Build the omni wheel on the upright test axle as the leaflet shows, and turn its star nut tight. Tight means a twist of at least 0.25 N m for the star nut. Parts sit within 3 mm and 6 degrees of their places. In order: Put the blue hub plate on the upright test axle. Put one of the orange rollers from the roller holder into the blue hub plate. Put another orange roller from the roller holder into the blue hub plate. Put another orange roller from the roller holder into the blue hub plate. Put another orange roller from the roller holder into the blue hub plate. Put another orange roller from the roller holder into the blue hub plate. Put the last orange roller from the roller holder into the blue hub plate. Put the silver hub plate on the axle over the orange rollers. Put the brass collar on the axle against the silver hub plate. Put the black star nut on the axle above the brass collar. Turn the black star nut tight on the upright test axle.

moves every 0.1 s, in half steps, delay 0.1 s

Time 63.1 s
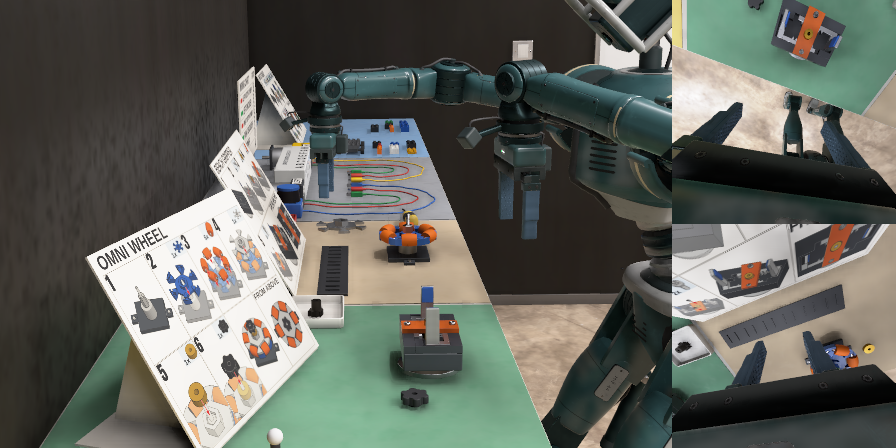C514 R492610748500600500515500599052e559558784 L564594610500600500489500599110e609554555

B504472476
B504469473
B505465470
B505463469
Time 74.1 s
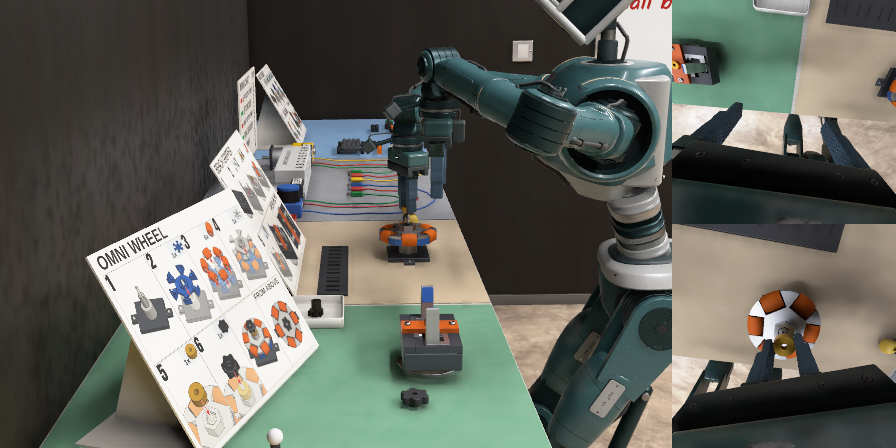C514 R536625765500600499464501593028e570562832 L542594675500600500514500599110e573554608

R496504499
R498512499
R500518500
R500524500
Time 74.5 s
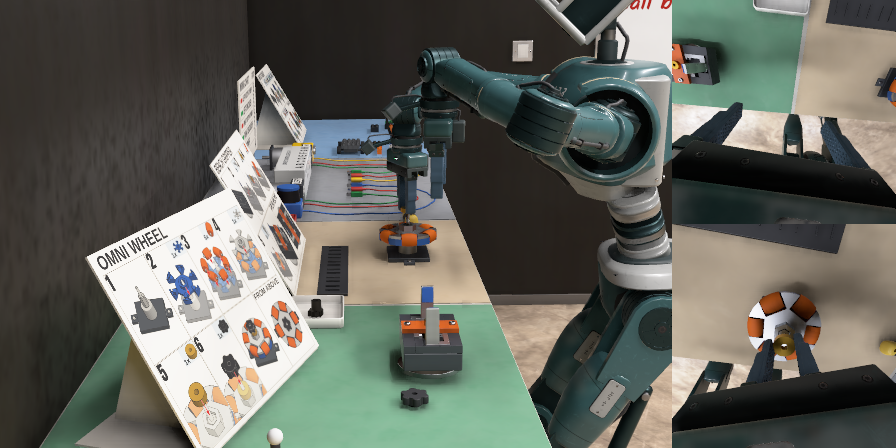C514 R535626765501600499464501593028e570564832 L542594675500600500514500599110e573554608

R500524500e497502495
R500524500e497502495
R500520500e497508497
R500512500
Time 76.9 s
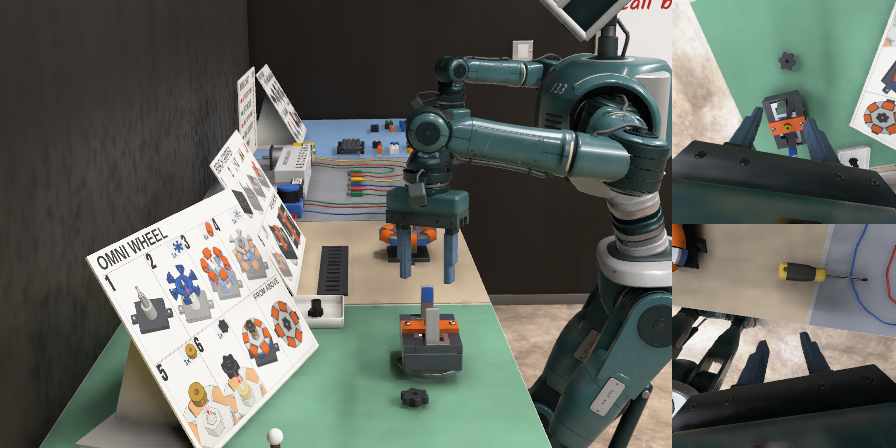C514 R566611829500600499464501593044e633564863 L529611589501600498408502540058e603567595

L489558456500460500500
L489582456502452501500
L488600458501448502500
L490600468501454502500
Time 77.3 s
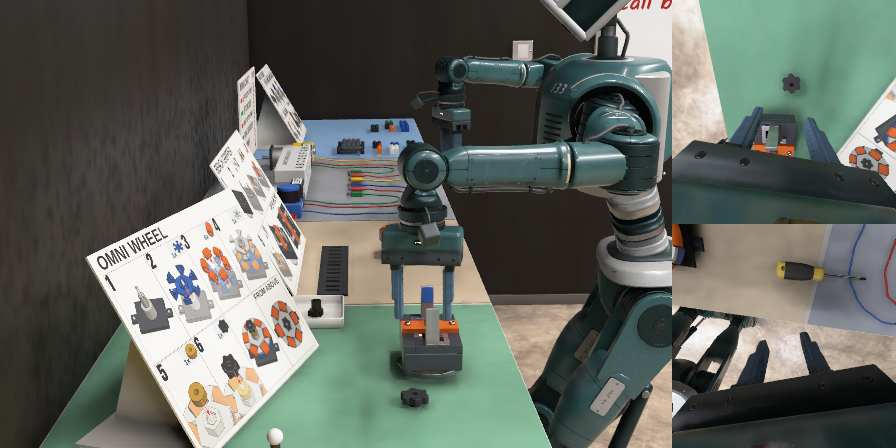C514 R566611829500600500464501593044e632564863 L527625580501600499400501510058e599567596

L492582481501468502500
L496546493499484502500
L499518498
hold
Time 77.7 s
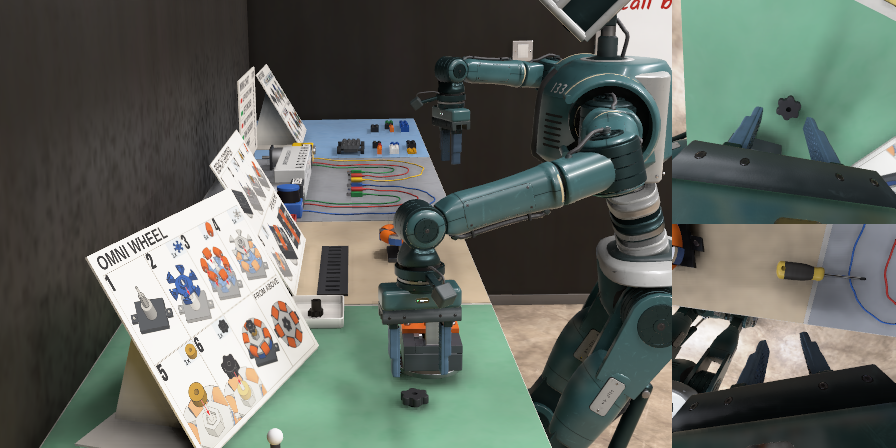C514 R565611829500600500464501593044e632564863 L526639576500600500401500489058e596568596

hold
L494518500500500500500
L490534499502498501500
L490538499
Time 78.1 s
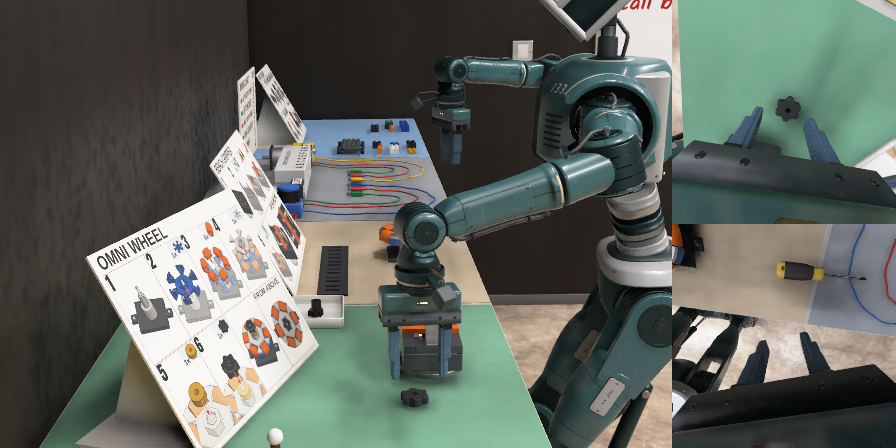C514 R566611829500600500464501593044e632564863 L525642576500600500401500490058e594568597

L496532499
L500526500
L501524498500500500469
L498516499
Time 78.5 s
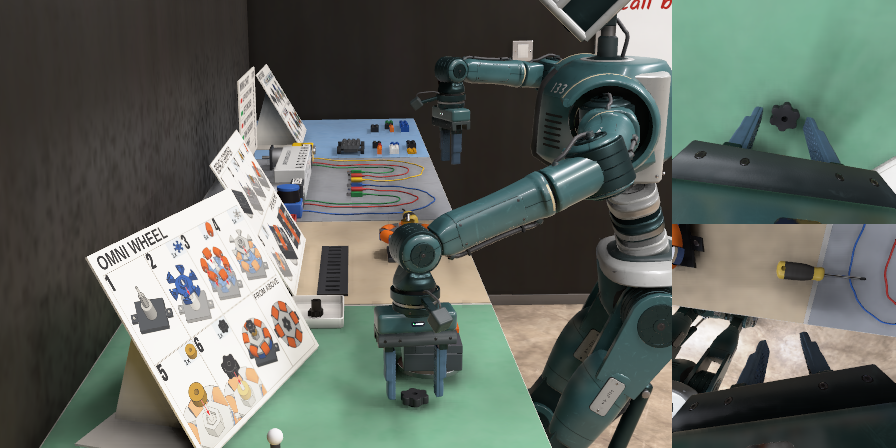C514 R566611829500600500464501593044e632564863 L524648576500600500401500489058e591569598

hold
hold
hold
hold
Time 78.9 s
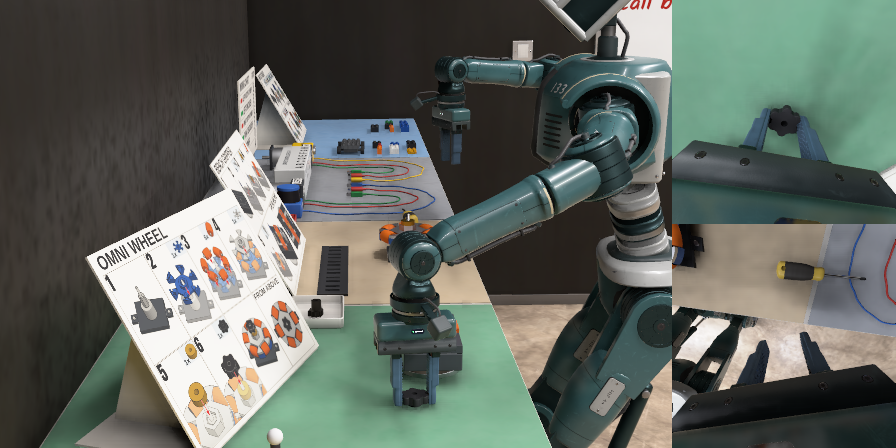C514 R566611829500600500464501593044e632564863 L524650576500600500401500489037e591569598

L500494500
L500464500
L498432501498498499500
L486420507498490499500
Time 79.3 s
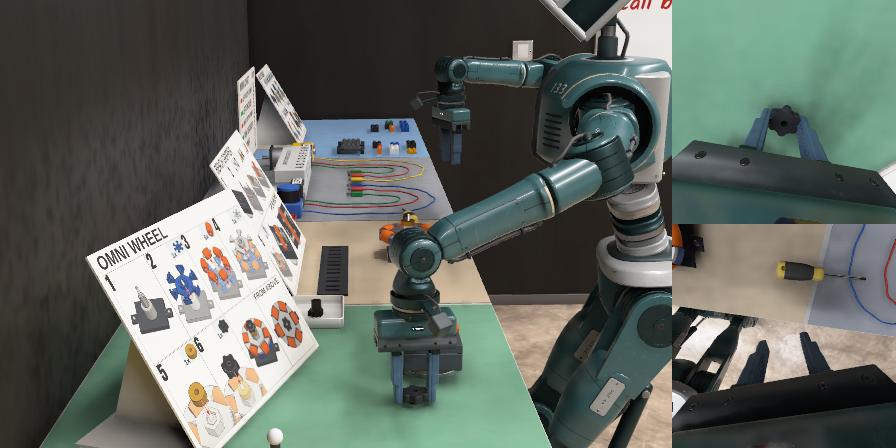C514 R565611829500600500464501593044e632564863 L524645576500600500401500489037e593568597

L473426516499482502500
L462442525499476502500
L459450531498472501500
L461456539498470501500
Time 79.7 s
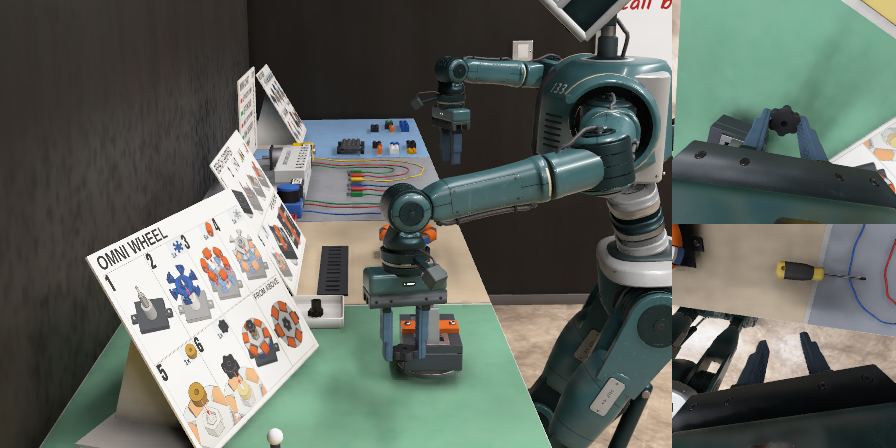C514 R566611829500600500464500593044e632564863 L518631580499600499403499475037e590567598

L464458549499468502500
L471464554500468500500
L476468560500468500500
L480472569500466500500
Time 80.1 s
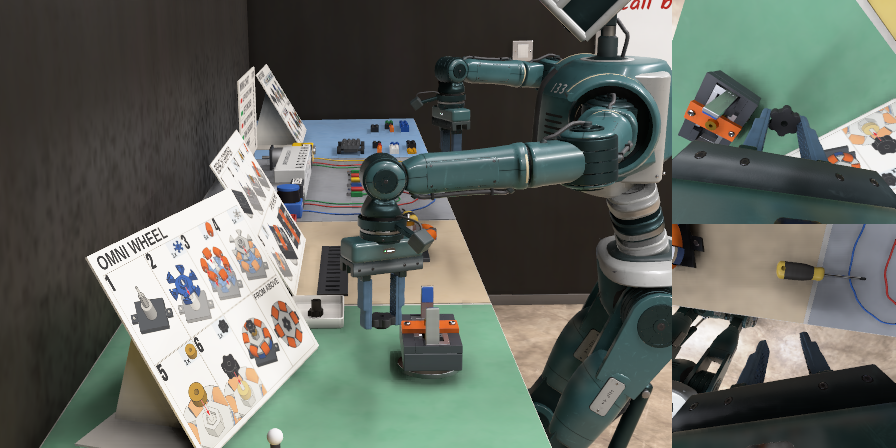C514 R566611829500600500464500593044e632564863 L511622590499600498411498454037e586565600

L482472582499462502500
L489472605499454502500e485488509
L496474625500448500500e477486510
L501478637500448500500e472488513
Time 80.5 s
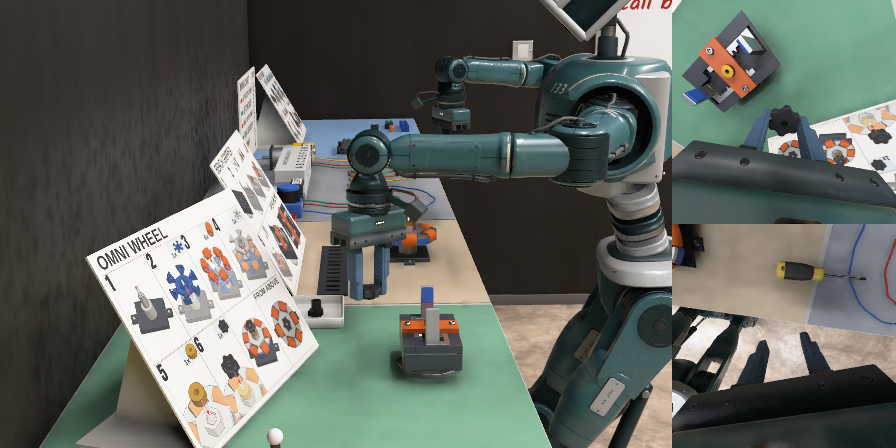C514 R565611829500600500464500593044e632564863 L508617609498600497429496430037e583563601

L509486639502448499500e467494516
L515488640502450499500e464490519
L519492639502450499500
L522494638502452501500
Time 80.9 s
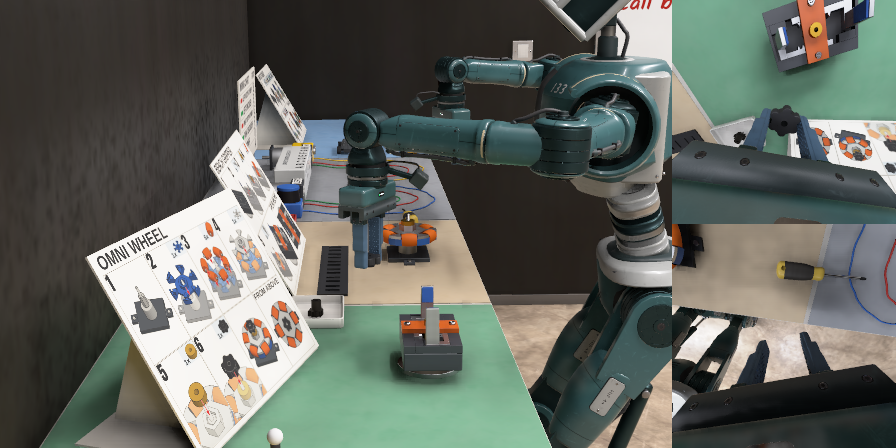C514 R566611829500600500464500593044e632564863 L510613638500600496458497409037e575561605

L526496637502452501500
L527498640502452499500
L528500636502454499500e439486550
L528500638502454501500e437484558
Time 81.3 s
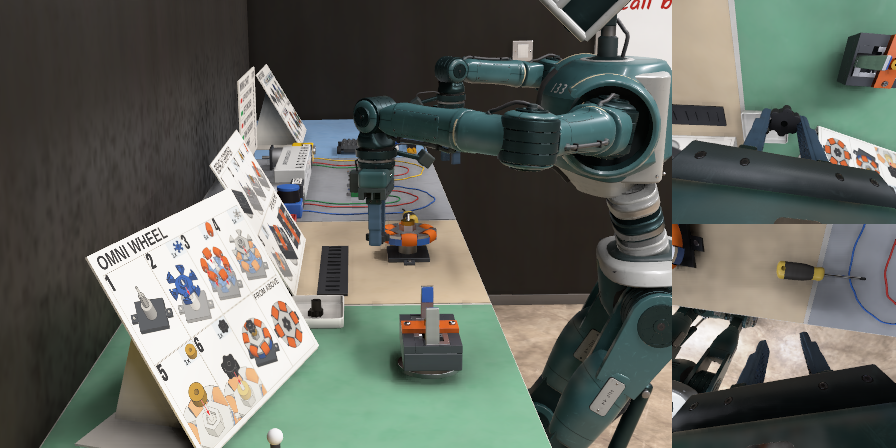C514 R566611829500600500464500593044e632564863 L515613666501600497491497400037e564560614

L530500638502454501500e434484570
L530502638502454501500e433486582
L530502638502454501500e435488590
L528502638502454501500e442486596
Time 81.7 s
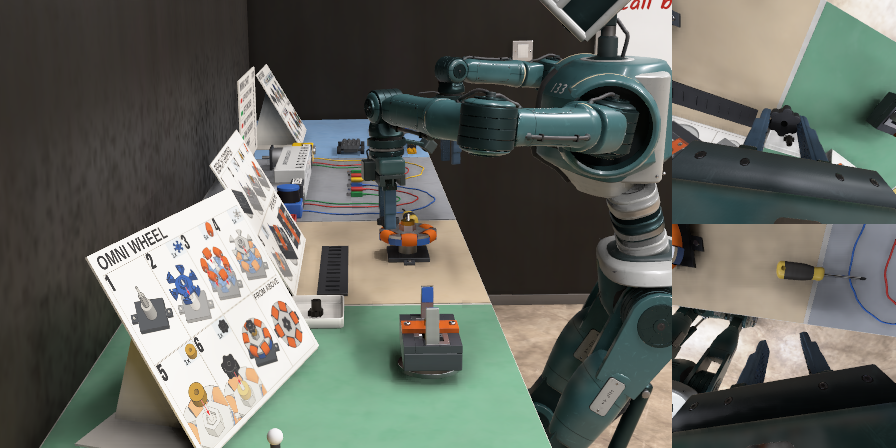C514 R566611829500600500464500593044e632564863 L521613695501600498523498403037e550556630

L528504638502454499500
L528506636502456501500
L528506638502454501500
L528508638502454501500
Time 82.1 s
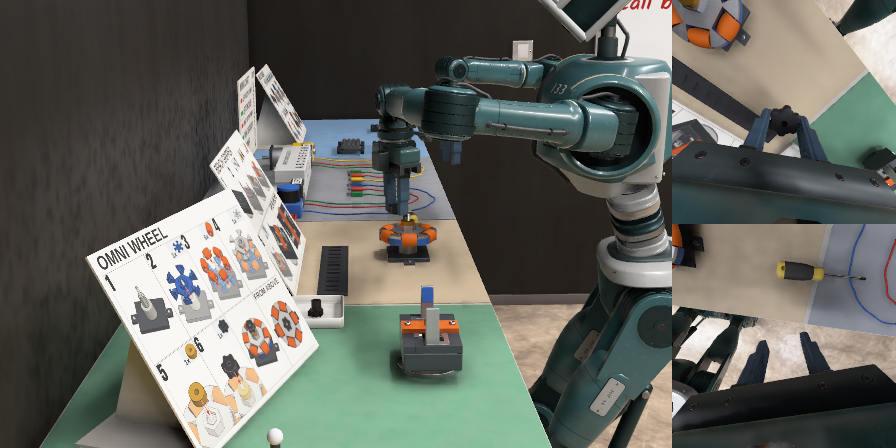C514 R565611829500600500464500593044e632565863 L527614723501600499552498415037e540555654

L528512636502454501500
L528516636501456502500
L527520631501458502500
L521528607502464501500
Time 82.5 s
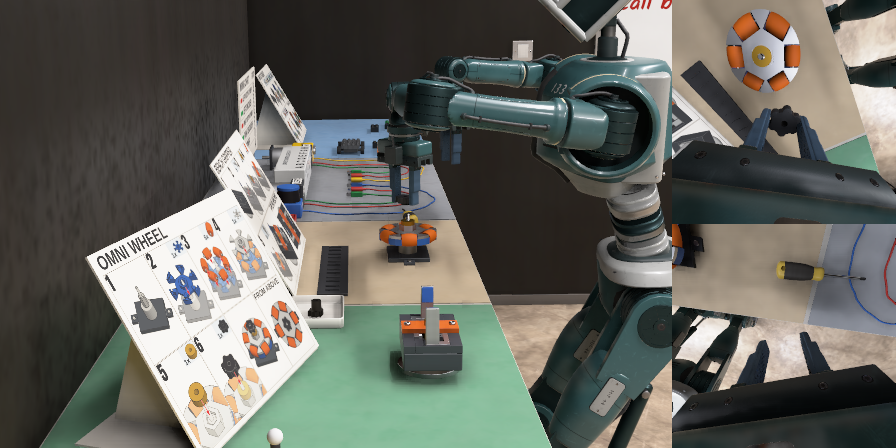C514 R565611829500600500464500593044e632565863 L533617752501600499577499436037e538556681

L515534578502474501500
L506524541502486501500
L501510513
hold
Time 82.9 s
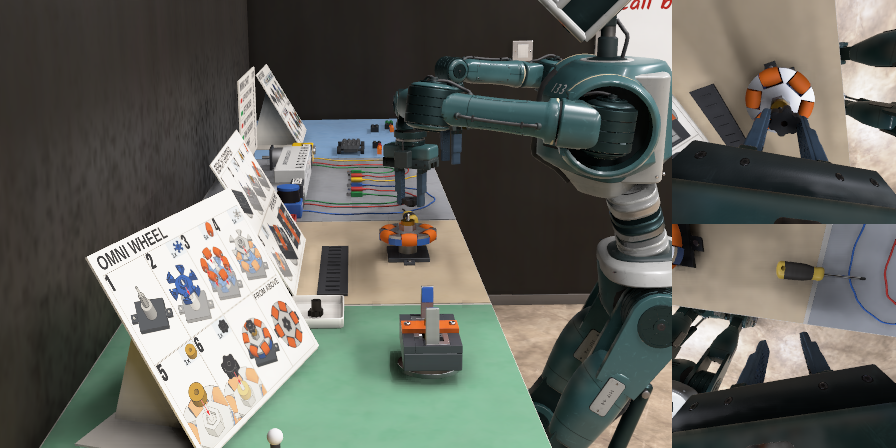C514 R565611829500600500464500593044e632565863 L536622766500600500586500449037e540559691

hold
hold
hold
L493508496498472501500
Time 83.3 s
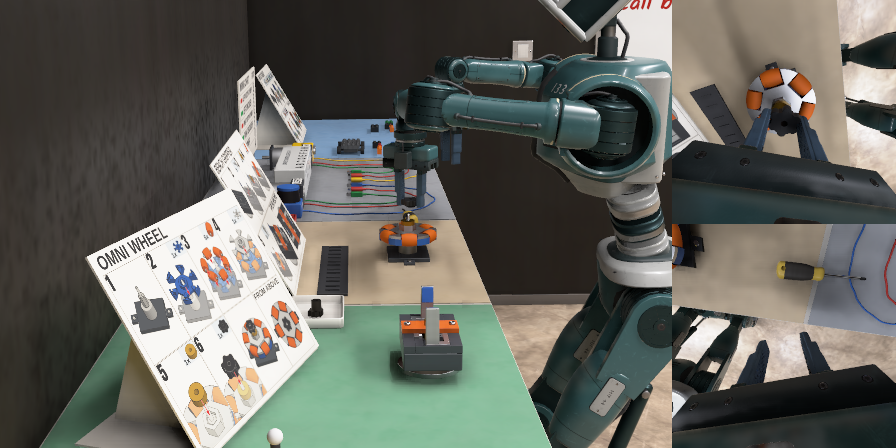C514 R566611829500600500464501593044e632565863 L536622766500600500586500449037e540559691

L487516495498450501500
L490516497500460500500
L496512499
L500512500
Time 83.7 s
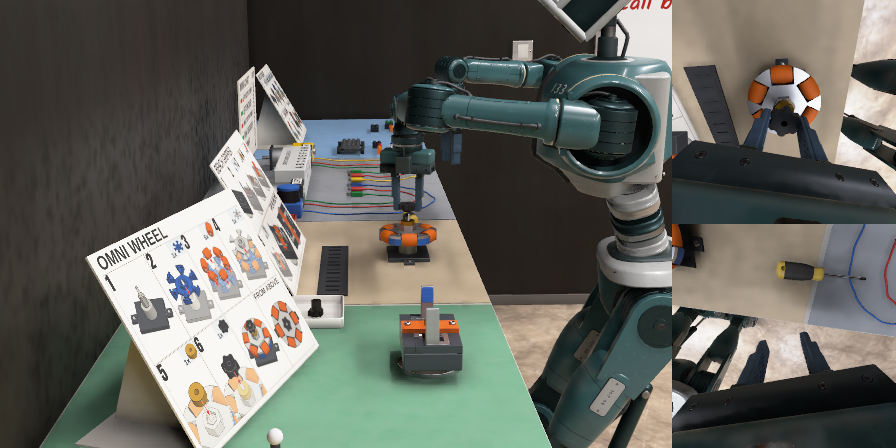C514 R565611829500600500464501593044e632565863 L534625765500600500596500471037e540560691

L500514500
L500516500
L500516500
hold
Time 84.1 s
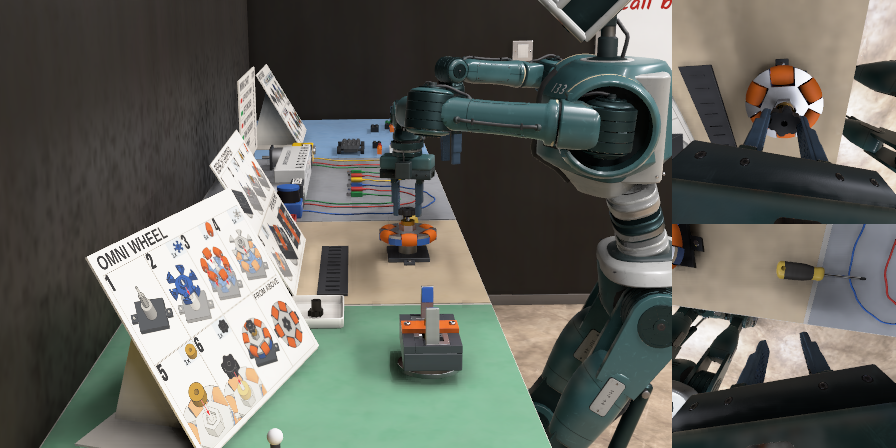C514 R566611829500600500464501593044e632565863 L534628765500600500596500471037e540561691

L500504500
hold
hold
L498502499500548500500
L498502499499596502500
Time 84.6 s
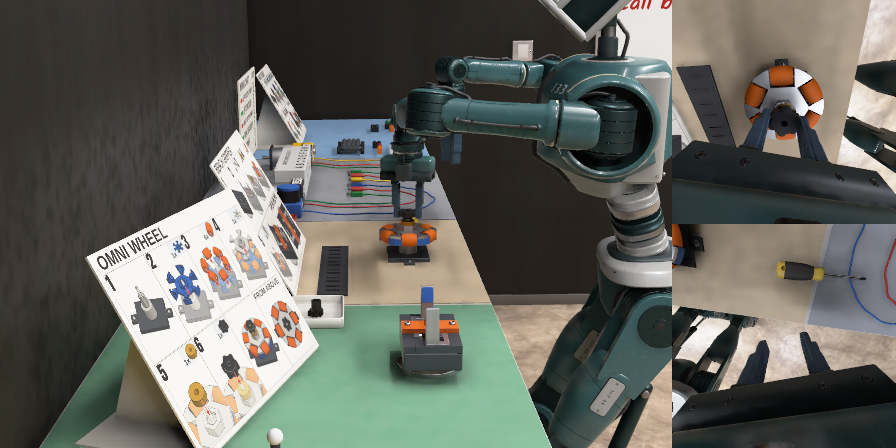C514 R566611829500600500464501593044e632565863 L534628765500600500595500469037e540562691

L498502499501620502500
L498502499502622501500
L498502499501622502500
L498502501501624502500
